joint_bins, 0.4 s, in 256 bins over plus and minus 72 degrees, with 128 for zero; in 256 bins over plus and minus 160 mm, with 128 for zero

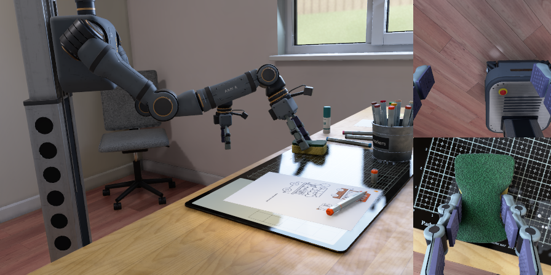R joints 42 3 65 -12 -80 28, 707 -301 788, 43 -26 -87, -50 -86 1, 44. L joints 21 0 78 0 -99 0, 531 217 650, 0 0 -100, 0 -100 0, 106. Torso joints 600. Camera 327 -1429 1109, 7 97 -24, 99 -9 -6

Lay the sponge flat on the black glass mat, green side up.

140 123 107 123 136 133 102 128 128 128 128 128 128 255 128
